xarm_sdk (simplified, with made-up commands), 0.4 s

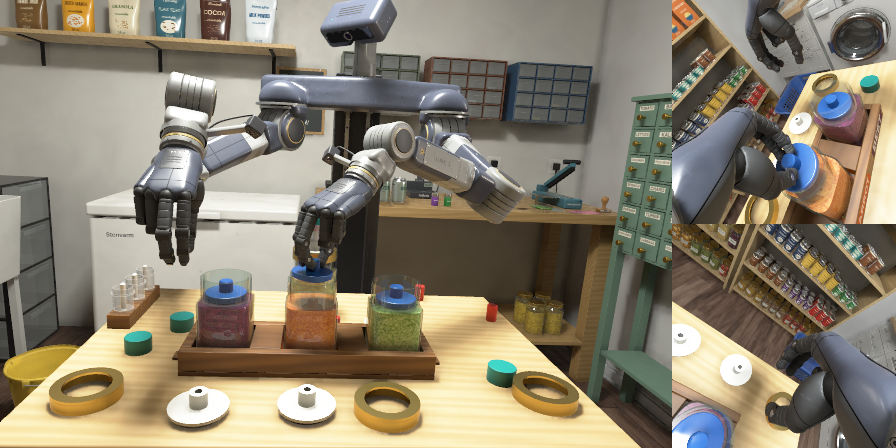R 662 -301 1022, 0 0 -100, 100 0 0, 43, tips 15 18 124, 24 76 125, 6 76 125, -10 40 66, -22 39 60. L 581 -120 991, 8 -15 -99, -71 69 -16, 14, tips 15 -31 124, 23 -61 125, 7 -60 124, -10 -43 56, -22 -42 51. Base. Camera 1277 -132 1187, -98 6 -19, 5 100 5
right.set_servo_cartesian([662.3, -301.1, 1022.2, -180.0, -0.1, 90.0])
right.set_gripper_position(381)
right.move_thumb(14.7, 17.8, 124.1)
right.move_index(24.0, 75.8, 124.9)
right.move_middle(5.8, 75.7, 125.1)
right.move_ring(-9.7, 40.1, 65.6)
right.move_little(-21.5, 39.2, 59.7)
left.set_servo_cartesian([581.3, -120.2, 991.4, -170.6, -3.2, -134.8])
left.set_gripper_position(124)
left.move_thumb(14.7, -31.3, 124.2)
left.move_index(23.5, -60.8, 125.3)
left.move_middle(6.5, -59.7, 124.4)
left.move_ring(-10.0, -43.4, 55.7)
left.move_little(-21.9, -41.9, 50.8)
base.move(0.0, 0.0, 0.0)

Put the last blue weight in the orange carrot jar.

right.set_servo_cartesian([662.3, -301.5, 1022.1, -180.0, 0.0, 90.0])
right.set_gripper_position(382)
right.move_thumb(14.8, 17.7, 124.1)
right.move_index(23.9, 75.9, 124.9)
right.move_middle(5.8, 75.8, 125.0)
right.move_little(-21.4, 39.3, 59.8)
left.set_servo_cartesian([581.1, -120.0, 965.6, -170.7, -3.2, -134.8])
left.set_gripper_position(3)
left.move_thumb(16.4, -47.5, 119.2)
left.move_index(22.3, -52.0, 122.3)
left.move_middle(6.2, -54.3, 122.2)
left.move_ring(-10.0, -43.0, 55.7)
left.move_little(-21.4, -41.4, 51.1)
